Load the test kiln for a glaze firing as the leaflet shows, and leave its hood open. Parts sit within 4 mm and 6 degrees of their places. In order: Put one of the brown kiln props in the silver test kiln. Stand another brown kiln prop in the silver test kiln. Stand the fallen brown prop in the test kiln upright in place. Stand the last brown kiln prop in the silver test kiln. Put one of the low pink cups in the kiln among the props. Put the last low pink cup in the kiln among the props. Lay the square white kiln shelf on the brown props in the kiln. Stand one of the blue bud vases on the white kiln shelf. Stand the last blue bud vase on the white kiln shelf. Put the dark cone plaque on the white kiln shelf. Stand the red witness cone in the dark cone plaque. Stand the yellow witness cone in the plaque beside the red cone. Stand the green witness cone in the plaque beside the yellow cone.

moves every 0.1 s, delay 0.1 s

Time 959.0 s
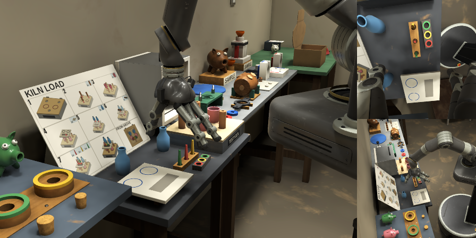C519 R493602513501600499581499441152t500407676i530624657m500591678r470624657e520461454

R480511451500493500500
R480512452499493500500
R482513458499494500500
R486514467500495500500
R492513480500497500500
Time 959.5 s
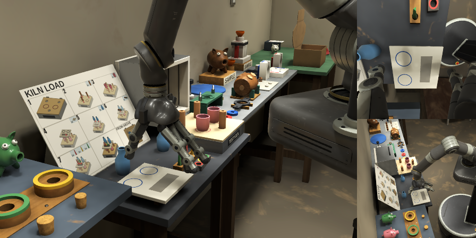C519 R482609488502600499587498451152t500407676i530624657m500591678r470624657e518462440

R497511492
R499507499
R500504501
R500502500
hold
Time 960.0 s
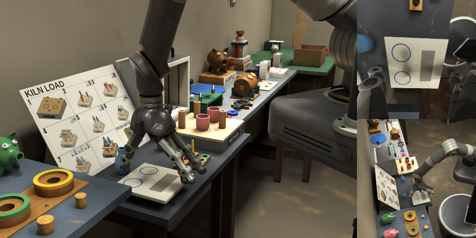C519 R481614484502600499588498453152t500407676i530624657m500591678r470624657e515465438

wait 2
Rt500496498m500504498r500499501
Rt500487492i500498501m500514493r500498502
Rt500477484i500496502m500521488r500496503
Rt500477482i500499499m500520487r500495502
Rt500483486i500497501m500516488r500496502
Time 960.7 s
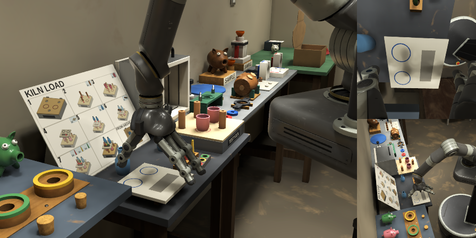C519 R481614484502600499588498453152t500393667i530621659m500606670r470621659e515465438

hold
Rt500496496
hold
Rt500506505i500494503m500496502r500495502
Rt500512510i500486508m500487508r500487508
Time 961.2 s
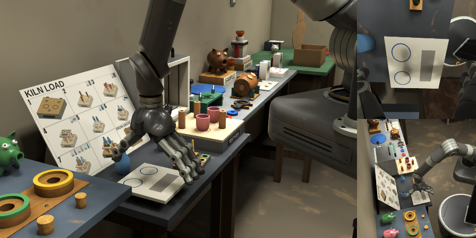C519 R481614484502600499588498453152t500381656i530619660m500618660r470619660e515465438

R500502500t500511510i500487509m500487509r500488508
R501505500499499500500t500511509i500488508m500489508r500489508
R501507500t500511508i500490507
R501509500t500506504i500495504m500494504r500494504
R501511499t500505504i500496503m500494504r500494504
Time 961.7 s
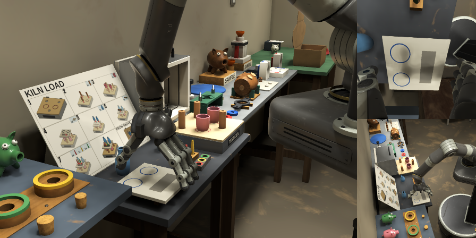C519 R481617484502600499589498454152t500396669i530601672m500603671r470603671e513467439

R500512499t500501501i500500499m500498501r500498501
R500511500t500509505i500495502m500495503r500494503
R500508501t500502501i500499501m500499501r500498501
R500505500
R501503500
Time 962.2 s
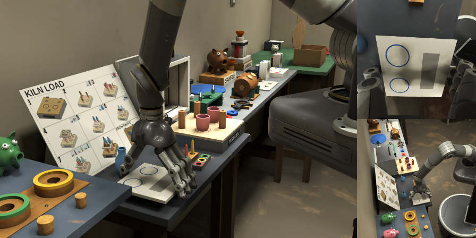C519 R481622484502600499589498454152t500401672i530598673m500598674r470597674e511470441

hold
hold
Rt500504502i500495503m500494503r500497502
Rt500511504i500487504m500486504r500489504
Rt500511504i500487504r500489504
Rt500499500i500490502m500491502r500491503
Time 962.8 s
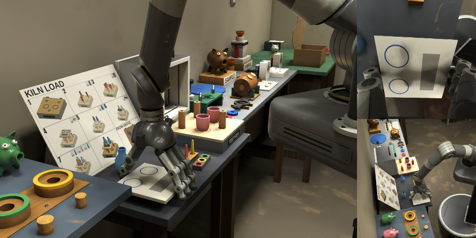C519 R481622484502600499589498454152t500403673i530594676m500593676r470595675e511470441

Rt500495498i500497502m500496502r500496502
Rt500506503i500493503m500492503r500492503
Rt500520508i500490504m500489504r500490504
Rt500524508i500488503m500488503r500489503
Rt500528510i500486503m500485503r500487503
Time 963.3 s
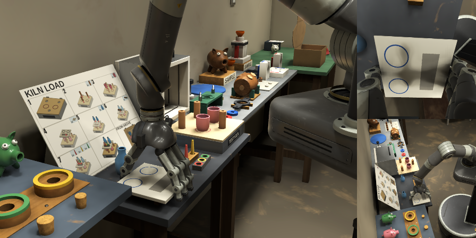C519 R481622484501600499589498454152t500404674i530585679m500585678r470586679e511470441

Rt500529510i500483502m500482503r500483502
hold
Rt500528510m500483503r500485503
Rt500527510i500486503m500484503r500487503
R500499500t500525509i500487503m500486503r500488503
R500494500t500524509i500488503r500489503
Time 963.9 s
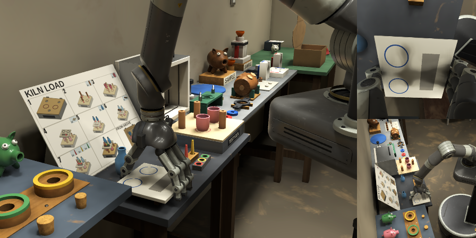C519 R481622484501600499589499454152t500403673i530584677m500584677r470584678e511470441

R501487502m500487503
R505478513t500523509
R510471526
R515472538t500523508i500488503r500489502
R518476544
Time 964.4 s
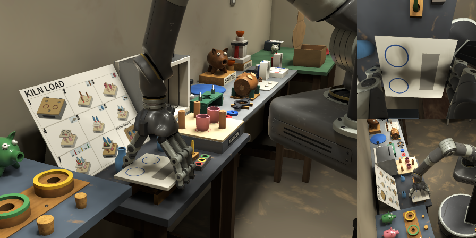C519 R483614490501600499589498454152t500403674i530584677m500584677r470584678e515465442

R519480546500500501500
R519482548
R519484548e509496529
R519486548e508498528
R520487548501500500500e507500527
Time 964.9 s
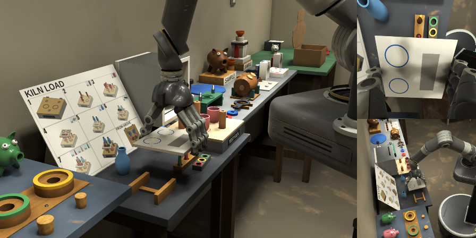C519 R494603515501600498589499454152t500404674i530584677m500584677r470585677e521460457

R520487548t500521508i500489503m500487503r500490503e507502527
R520488548
R520489549501500500500t500520508
R520490549
R520490549t500521508
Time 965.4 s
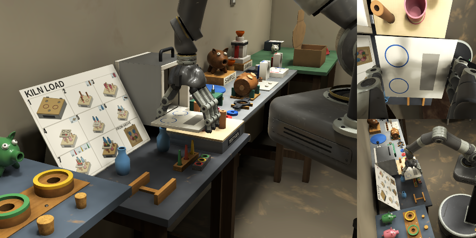C519 R505597542501600499589499454152t500404674i530584677m500584677r470585677e525462472

R520491548
R520492548501500501500
R520494549t500522508i500488503r500489503
R519496548
R517500542
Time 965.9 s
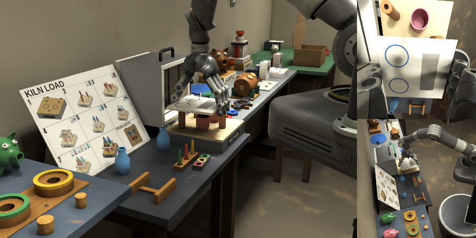C519 R516594569500600499589499454152t500403674i530584677m500584677r470585677e529468490

R514504533
R507507518
R502508505
R500506499
R500502499
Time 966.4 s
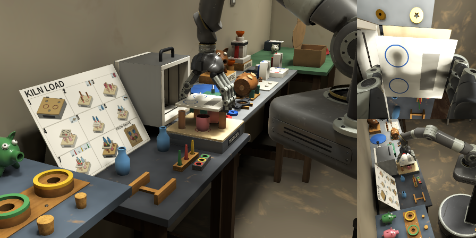C519 R522597584500600499589500454152t500404674i530584677m500584677r470585677e531476501

hold
hold
hold
hold
R500500500
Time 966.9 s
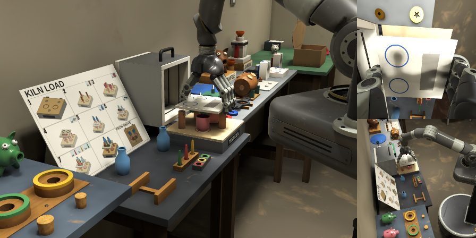C519 R522598584500600500589500454152t500404674i530584677m500584677r470585677e531477501

R501502500
R501504500
R501504500
R500503500
R500504500t500516506i500491502m500490502r500492502
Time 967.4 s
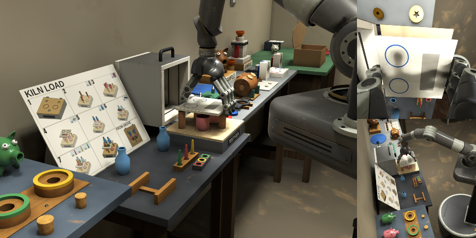C519 R522600584500600500589500454152t500404674i530584677m500584677r470585677e531478501

Rt500505503i500497501m500497501r500497501
R500500500t500499500i500501500m500501500r500501500
Rt500498499i500502500m500502500r500502500
Rt500498499i500503500m500503500r500503500
Rt500497498i500504500m500504500r500504500
Rt500492494i500512496m500512496r500512496
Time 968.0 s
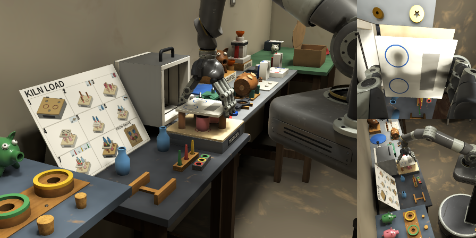C519 R522601584500600500589500454152t500400672i530588677m500588677r470588677e531478502

Rt500495496i500510497m500510497r500510497
Rt500499499
Rt500504502i500502499r500502499
hold
Rt500503502m500499500r500499500
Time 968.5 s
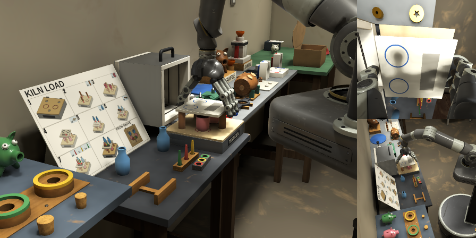C519 R522601584500600500589500454152t500398670i530598674m500599673r470599674e531478502

R500498500
R500492500
R500485498
R499478495
R495478486t500507504i500493504m500494504r500494504
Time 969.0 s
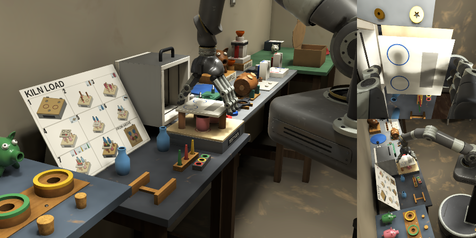C519 R522598584500600500589500454152t500400671i530598674m500598674r470598674e531476500

R489486472500499500500t500512505i500488505m500490505r500489505
R483493461500498500500m500489504r500489504
R479497455500497500500t500509502i500490502m500489502r500489502
R477499454499497500500t500503500i500487500m500487500r500488500
R474501456499498500500t500501500i500489500m500489500r500489500
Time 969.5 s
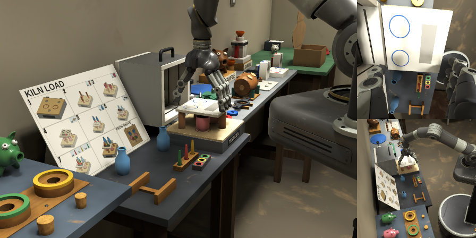C519 R515591568499600501590501457151t500411676i530586678m500586678r470586678e529466487

R471502458499498499500t500504500i500489500m500489500r500489500
R469503459500497499500t500511500i500489500m500488500r500489500
R467504461500497500500t500511500i500489500m500489500r500489500
R464504464499497500500t500511500i500489500m500489500r500489500
R462504466499498500500t500509500i500489500m500488500r500489500
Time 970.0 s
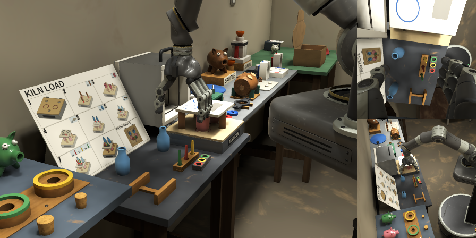C519 R498592544500600501592501461123t500420676i530568678m500567678r470568678e524461471

R460505467500498500500t500509500i500489500m500488500r500489500
R459506469500497500500t500510500i500489500m500488500r500489500
R458507471500497500500t500511499i500488500m500488500r500489500
R458507474500497500500t500511500i500488500m500488500r500488500
R457508475t500511500i500488500m500489500r500488500
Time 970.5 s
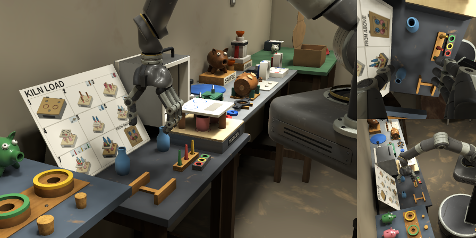C519 R476595526500600500594500465093t500434676i530551678m500550678r470551678e517466460

R460509477499498501500t500512500i500495500m500495500r500495500
R466511482499498501500t500511500i500495500m500496500r500495500
R477511488500498501500t500510500i500497500r500497500
R489511494t500511500
R496508498t500501500
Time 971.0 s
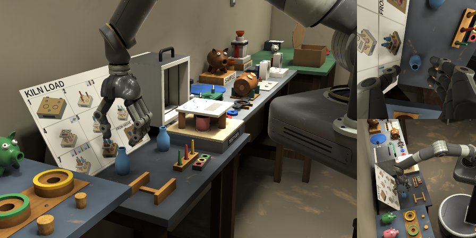C519 R456601515500600500595500469068t500449676i530540678m500540678r470541678e509475455

R500505501t500508499i500494499m500494499r500494499
R500503501t500505500i500499500m500499500r500499500
R501501500500500500500
Rt500503500i500502500r500502500
hold
